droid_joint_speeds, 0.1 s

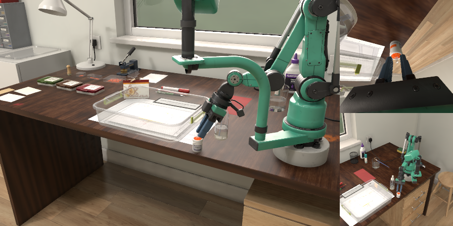R joints -64 6 158 8 62 -18, 105 260 61, 10 47 -88, -98 18 -1, 16. Camera -638 565 458, 89 -25 -39, -28 -96 -1

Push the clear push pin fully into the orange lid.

[-0.02, -0.22, -0.42, -0.01, 0.00, 0.03, 0.79]
